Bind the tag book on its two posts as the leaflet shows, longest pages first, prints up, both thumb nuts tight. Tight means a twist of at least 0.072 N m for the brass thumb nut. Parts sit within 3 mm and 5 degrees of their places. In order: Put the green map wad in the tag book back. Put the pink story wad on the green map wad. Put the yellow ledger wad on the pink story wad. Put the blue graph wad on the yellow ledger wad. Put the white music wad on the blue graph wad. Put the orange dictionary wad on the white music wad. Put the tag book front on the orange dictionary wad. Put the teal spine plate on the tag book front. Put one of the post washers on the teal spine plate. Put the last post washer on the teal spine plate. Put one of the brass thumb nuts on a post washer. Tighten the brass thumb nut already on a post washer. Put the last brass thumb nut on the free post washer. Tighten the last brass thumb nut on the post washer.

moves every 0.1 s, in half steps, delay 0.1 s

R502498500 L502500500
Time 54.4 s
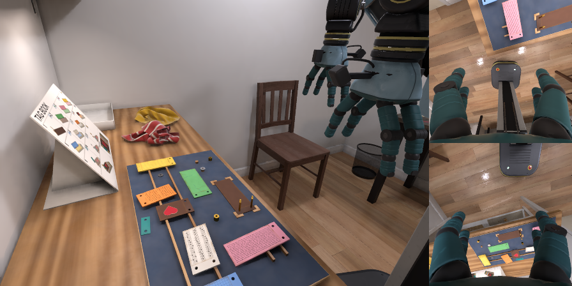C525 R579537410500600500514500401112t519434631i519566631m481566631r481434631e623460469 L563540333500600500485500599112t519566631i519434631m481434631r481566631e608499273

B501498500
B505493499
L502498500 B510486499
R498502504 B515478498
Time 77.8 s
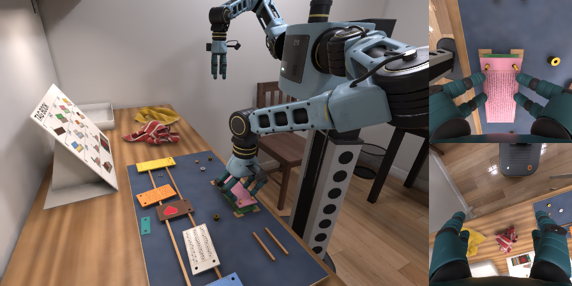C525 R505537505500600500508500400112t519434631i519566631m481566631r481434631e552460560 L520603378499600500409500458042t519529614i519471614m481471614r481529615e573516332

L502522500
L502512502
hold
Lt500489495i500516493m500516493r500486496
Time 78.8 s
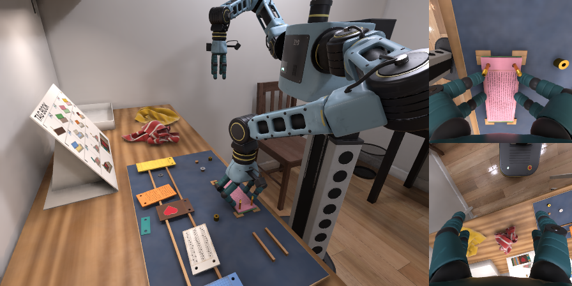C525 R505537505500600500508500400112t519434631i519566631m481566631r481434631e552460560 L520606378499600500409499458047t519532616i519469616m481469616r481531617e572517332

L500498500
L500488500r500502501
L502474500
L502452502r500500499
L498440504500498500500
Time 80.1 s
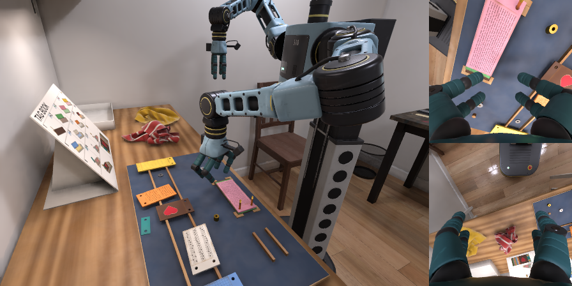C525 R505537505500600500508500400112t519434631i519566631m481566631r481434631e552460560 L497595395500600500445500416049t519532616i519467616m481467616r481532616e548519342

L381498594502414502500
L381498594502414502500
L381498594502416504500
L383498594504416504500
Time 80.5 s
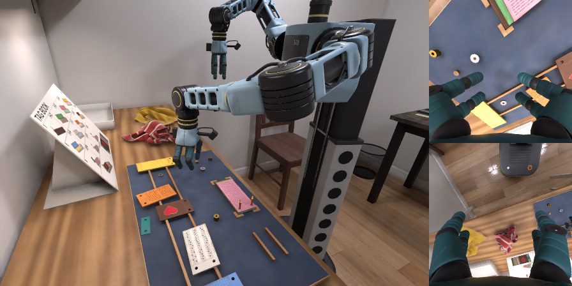C525 R505537505500600500508500400112t519434631i519566631m481566631r481434631e552460560 L476595411500600501492501400049t519532616i519467616m481467616r481532616e531524359

L391504589504422504500
L403510577502430504500
L426526560502446504500
L449538540502462504500
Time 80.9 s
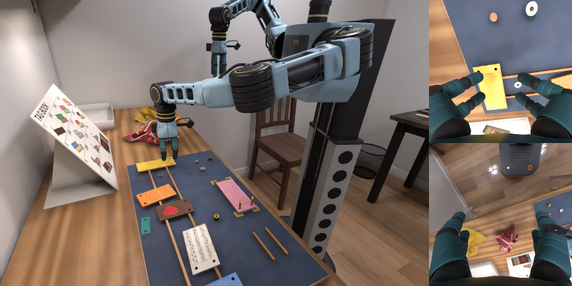C525 R505537505500600500508500400112t519434631i519566631m481566631r481434631e552460560 L459596425499600502534502406049t519532616i519467616m481467616r481532616e521526380

L471534521
L488520506500490504500
hold
hold
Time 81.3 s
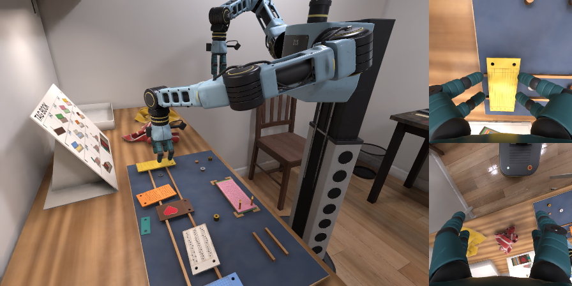C525 R505537505500600500508500400112t519434631i519566631m481566631r481434631e553460561 L455601428498600502543502410049t519532616i519467616m481467616r481532616e520528387

hold
hold
hold
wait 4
L502512494498502498500
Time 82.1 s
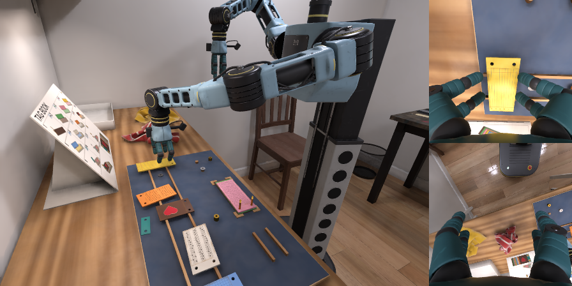C525 R505537505500600500508500400112t519434631i519566631m481566631r481434631e552460561 L455601427497600502543503410049t519532616i519467616m481467616r481532616e520528387

L500526492498502496500
L500532492498502496500
L502526496
L502518496
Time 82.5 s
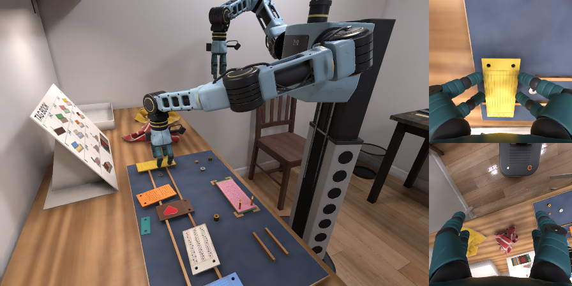C525 R505537505500600500508500400112t519434631i519566631m481566631r481434631e552460561 L455606426500600501542501409049t519532616i519467616m481467616r481532616e520530390

hold
L502506498
Lt500501501
Lr500501500
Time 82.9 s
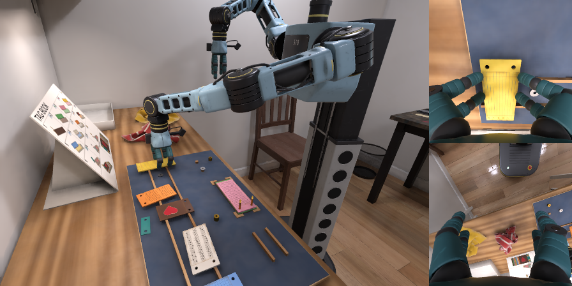C525 R505537505500600500508500400112t519434631i519566631m481566631r481434631e552460561 L455606426500600501542501409049t519532616i519468616m481468616r481532616e520530391

hold
Li500505496m500505496
hold
Li500505496m500505496
Lt500496499i500503500m500503500r500494498
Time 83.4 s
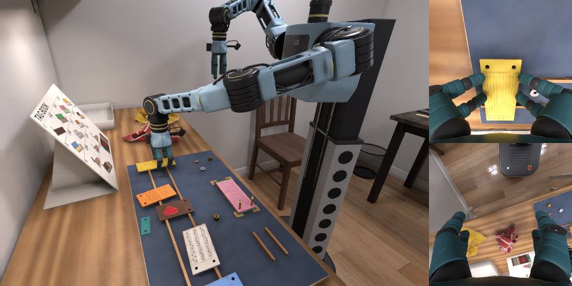C525 R505537505500600500508500400112t519434631i519566631m481566631r481434631e552460560 L455607426500600500542500409046t519533616i519471613m481471613r481532616e520530391

Lt500495498i500503500r500493498
hold
Li500505499m500505499
Li500506499m500506499
Lt500497500i500507498m500507498r500495499
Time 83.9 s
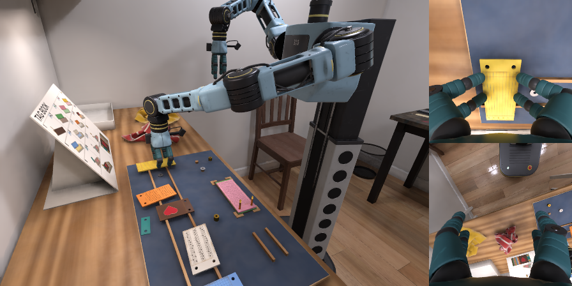C525 R505537505500600500508500400112t519434631i519566631m481566631r481434631e552460560 L455606426500600500542500409043t519529614i519471614m481471614r481529614e520530391

hold
Lt500496499i500508497m500508497r500492498
L504498498
L504486498t500495499i500510496m500510496r500491497
L508466494500502500500i500511496m500511496r500490497
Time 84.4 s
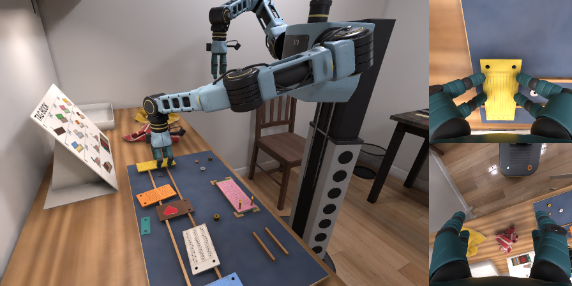C525 R505537505500600500508500400112t519434631i519566631m481566631r481434631e552460560 L455606426500600500542500409042t519530614i519471614m481471614r481530615e520530391

L516442489500508500500t500494498r500489496
L535438477500522500500t500493498i500512496m500512496r500487496
L559450460500540500500
L584470441500558500500t500491497i500513494m500513494r500485494
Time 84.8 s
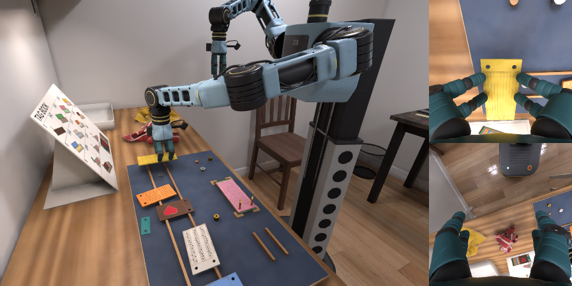C525 R505537505500600500508500400112t519434631i519566631m481566631r481434631e553460561 L459597423499600500532500405042t519530615i519472614m481472614r481530615e521526380

L605484423500572498500
L619494414500582498500t500490496i500515493m500515493r500484493
L627498410500586496500i500516493m500516493r500483492e578480380
L631500410500588496500e588476389
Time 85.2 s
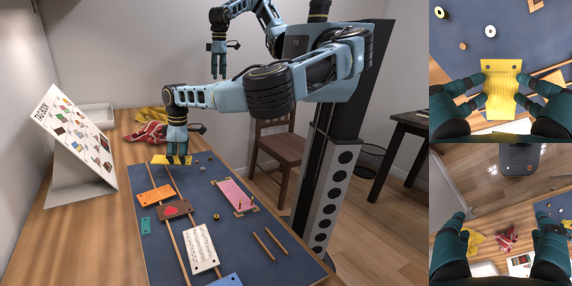C525 R505537505500600500508500400112t519434631i519566631m481566631r481434631e552460561 L477595410498600500487500401042t519530615i519472614m481472614r481530615e532524358

L629500410500590496500t500488496i500517492m500517492r500481492e595474399
L629500410498590496500t500488495i500518491m500518491r500480491
L629500410498590498500
L625500414498586498500t500487495i500519491m500519491r500479490
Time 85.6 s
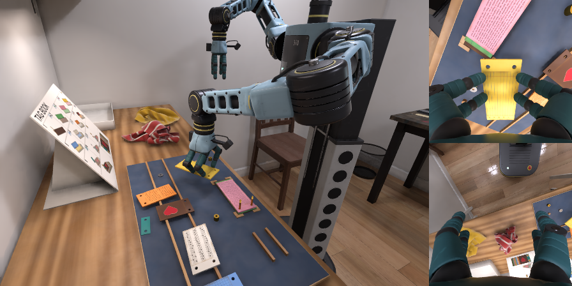C525 R505537505500600500508500400112t519434631i519566631m481566631r481434631e552460561 L498595395499600500440499420042t519530615i519472614m481472614r481530615e550520341

L619502420500580498500
L598504433500568496500
L576506450500552496500
L547504470498534498500
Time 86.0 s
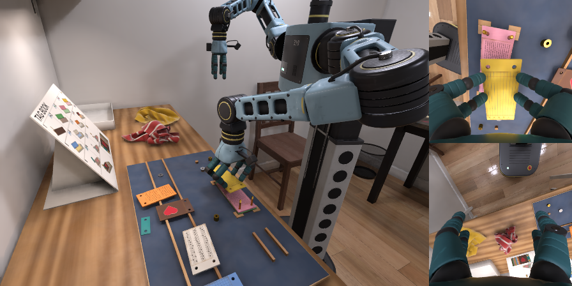C525 R505537505500600500508500400112t519434631i519566631m481566631r481434631e552460561 L516596383499600501413500451042t519530615i519472614m481472614r481530615e568516333

L527502485
hold
L504500498
hold
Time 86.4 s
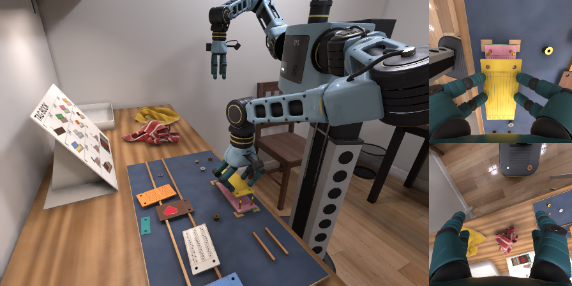C525 R505537505500600500508500400112t519434631i519566631m481566631r481434631e552460560 L519596381500600500409500458042t519530615i519471614m481472614r481530615e571515332

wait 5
L502500502
L502500504
hold
hold
hold
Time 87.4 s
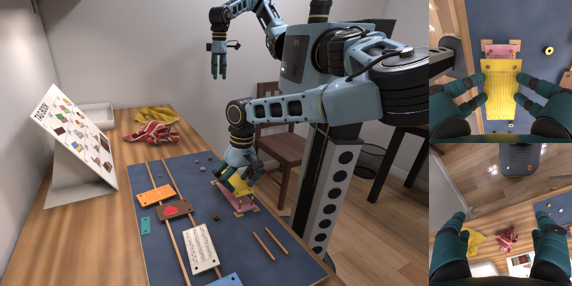C525 R505537505500600500508500400112t519434631i519566631m481566631r481434631e552460560 L519597381500600500409500458042t519530615i519471614m481472614r481530615e571515332

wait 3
L504498492
L508500486500500502500
L513500480
L513502480
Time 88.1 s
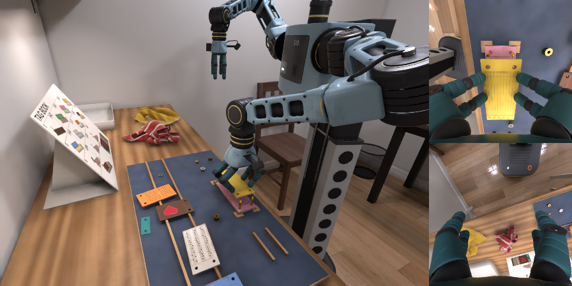C525 R505537505500600500508500400112t519434631i519566631m481566631r481434631e552460560 L519597380500600500409500458042t519530615i519471614m481472614r481530615e573515332

L510504486
L506508492
L502514498
L502518500
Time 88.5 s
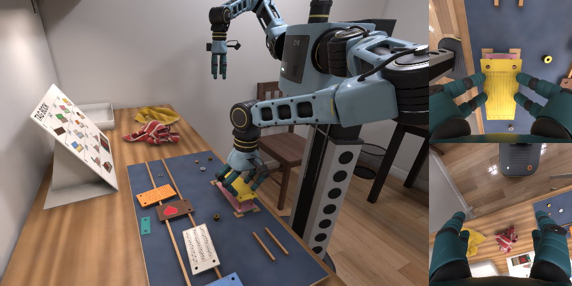C525 R505537505500600500508500400112t519434631i519566631m481566631r481434631e552460560 L521598377499600500409499458042t519530615i519471614m481472614r481530615e575514331

L502518502
L502514500
hold
L502502500500500502500
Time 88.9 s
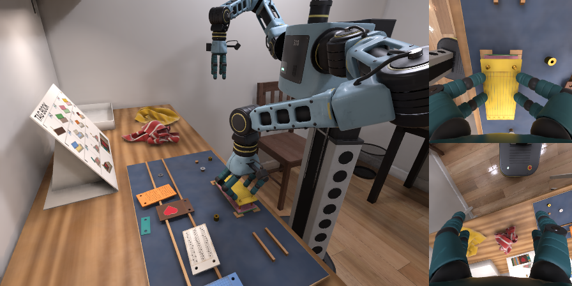C525 R505537505500600500508500400112t519434631i519566631m481566631r481434631e552460560 L521601377499600500409499458042t519530615i519471614m481472614r481530615e574515332

L502500502
hold
hold
L502508502
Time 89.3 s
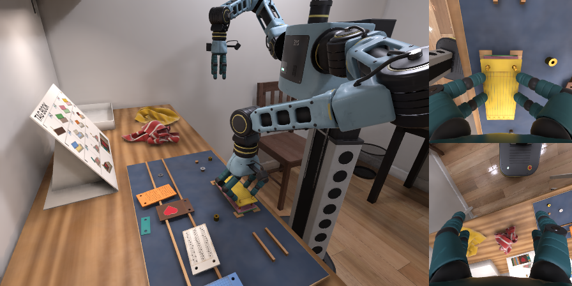C525 R505537505500600500508500400112t519434631i519566631m481566631r481434631e552460560 L521601377499600500409499458042t519530615i519471614m481472614r481530615e574515332

L502516500
L502522500
L502522500
hold
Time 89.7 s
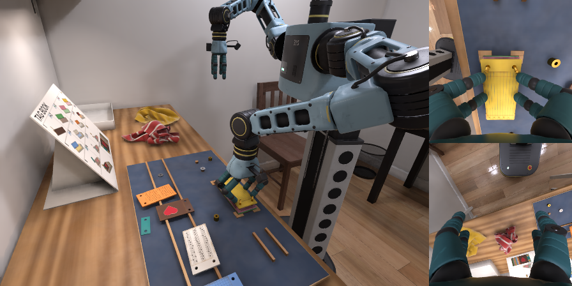C525 R505537505500600500508500400112t519434631i519566631m481566631r481434631e552460560 L521604377499600500409499458042t519530615i519471614m481472614r481530615e573516332

L502506502t500490496i500515494m500515494r500484493
Lt500497499i500505498m500505498r500494498
Lt500502502i500498502m500498502r500502502
hold
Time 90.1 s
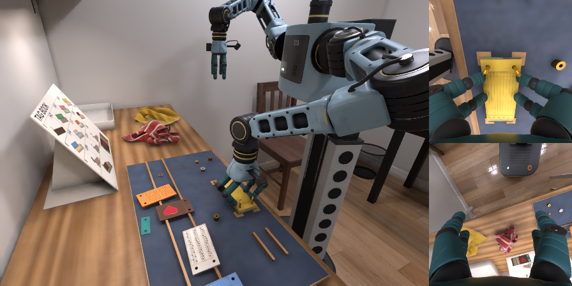C525 R505537505500600500508500400112t519434631i519566631m481566631r481434631e552460560 L521605377499600500409499458042t519530615i519471614m481471614r481530615e573516332

Lt500502501r500502501
L500500500t500501500
hold
hold
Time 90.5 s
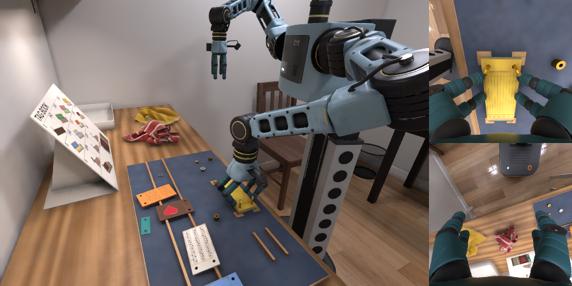C525 R505537505500600500508500400112t519434631i519566631m481566631r481434631e552460560 L521605377499600500409499458046t519531616i519470616m481470616r481531616e573516332

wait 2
L502486500
L502470500
L502452498500498500500i500499500m500499500
L500442492500494500500t500501500i500498500m500498500
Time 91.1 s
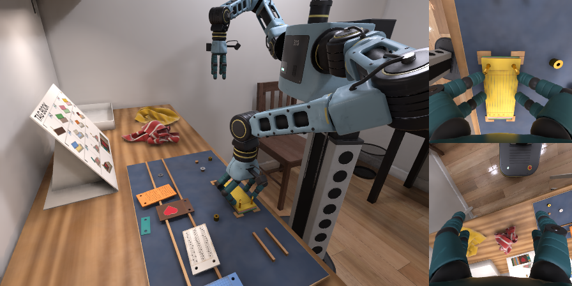C525 R505537505500600500508500400112t519434631i519566631m481566631r481434631e552460560 L521602377499600500409499458046t519531616i519470616m481470616r481531616e574515332

L495452472500480500500r500501500
L490470448500464500500
L483488413502440500500
L476496387502422500500
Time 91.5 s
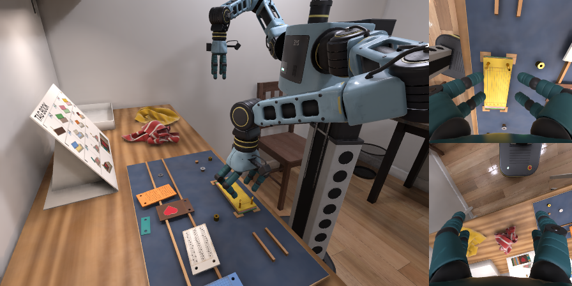C525 R505537505500600500508500400112t519434631i519566631m481566631r481434631e552460560 L519595372498600500416499446048t519532616i519468616m481468616r481532616e580512331

L470498367502408500500
L471498357500402500500
L471498351500398500500
L469498351500398502500
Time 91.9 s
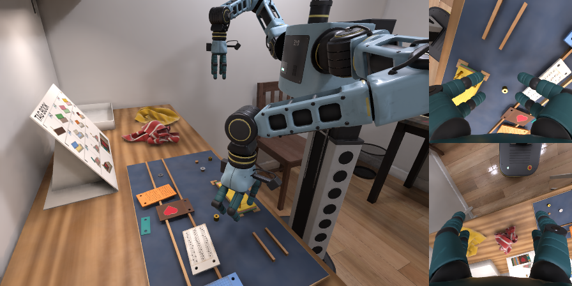C525 R505537505500600500508500400112t519434631i519566631m481566631r481434631e552460560 L514595349499600501455500411048t519532616i519468616m481468616r481532616e584511330

L469498353500398502500
L469500357498402502500
L474512375498412502500
L479524397498428502500
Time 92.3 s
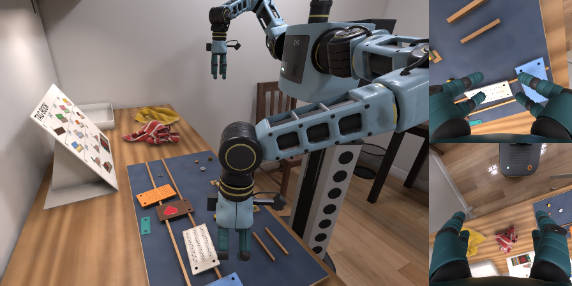C525 R505537504500600500508500400112t519434631i519566631m481566631r481434631e552460560 L509595324498600501513501401048t519532616i519468616m481468616r481532616e580512331

L486526430498450502500e464510503
L491520458498470500500e470504503
L497512482
hold
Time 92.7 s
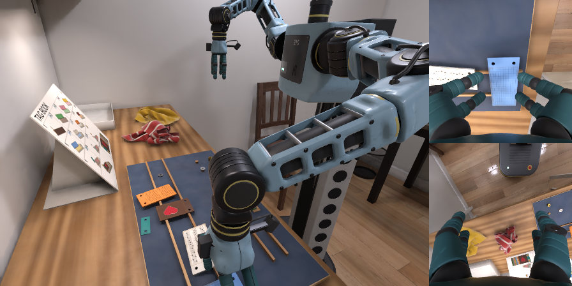C525 R505537504500600500508500400112t519434631i519566631m481566631r481434631e552460560 L506599312498600501541501409048t519532616i519468616m481468616r481532616e575513331

hold
hold
hold
L500514500500498498500
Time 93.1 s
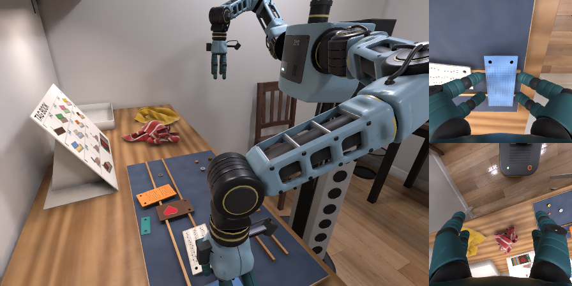C525 R505537504500600500508500400112t519434631i519566631m481566631r481434631e552460560 L506600312498600500541501409048t519532616i519468616m481468616r481532616e575513331

L500530498500498496500
L502536498
L502534500
L502524502
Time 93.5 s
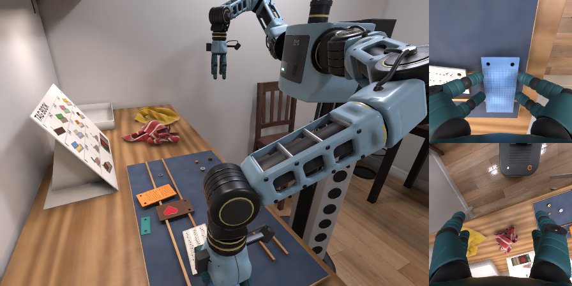C525 R505537504500600500508500400112t519434631i519566631m481566631r481434631e552460560 L506605311500600500542500409048t519532616i519468616m481468616r481532616e571515332

L502514502500500500500
hold
Lt500501500i500499501m500499501
Li500504496m500504496r500501500
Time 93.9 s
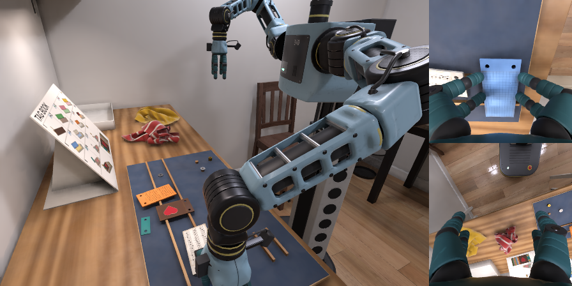C525 R505537505500600500508500400112t519434631i519566631m481566631r481434631e552460560 L506606311499600501542501409048t519533616i519469615m481469615r481533616e570516332

hold
Lt500499500i500502498m500502498r500499500
Lt500496499i500503500m500504500r500493498
hold
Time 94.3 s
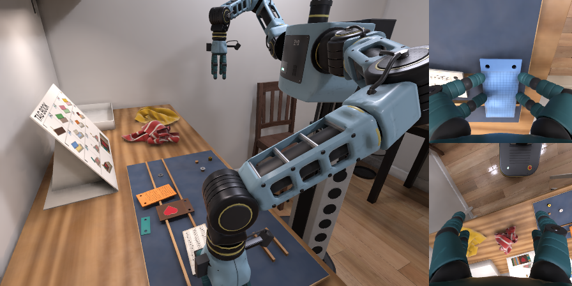C525 R505537505500600500508500400112t519434631i519566631m481566631r481434631e552460560 L506606311500600500542500409045t519532615i519471613m481471613r481532616e570516332

Li500504500
Li500505499m500505499
Lt500497500i500506499m500506499r500495500
Lt500496499i500507498m500507498r500495499
Lt500496499r500494499
